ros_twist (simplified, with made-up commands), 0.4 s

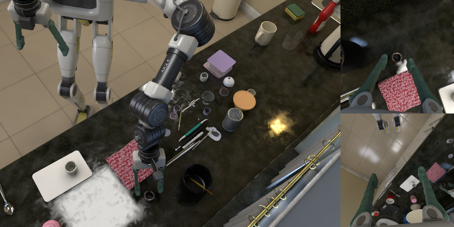R 431 43 333, 0 0 -100, 0 100 0, 124. L 758 433 67, 40 10 -91, 23 -97 0, 60. Camera 1053 414 1065, -52 6 -85, -8 99 12

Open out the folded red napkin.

right_twist: {linear: {x: 0.000, y: 0.000, z: 0.000}, angular: {x: 0.00, y: 0.00, z: 0.00}}
right_gripper: {position: 0.124}
left_twist: {linear: {x: -0.070, y: -0.042, z: 0.038}, angular: {x: 0.08, y: 0.25, z: -0.57}}
left_gripper: {position: 0.070}
